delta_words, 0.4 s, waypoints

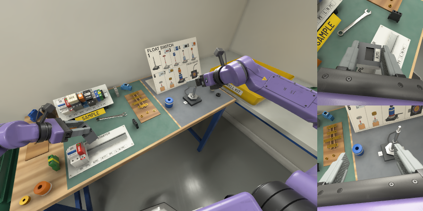R 187 349 496, -35 65 68, 89 0 46, 94. L -328 463 314, 49 65 58, 76 0 -65, 46. Base. Camera 588, 0 72 69, 100 0 0

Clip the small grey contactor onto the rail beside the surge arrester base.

R right 1 L right 27 down 22 near 50 cw 19 tipright 1 close 10 B500500500
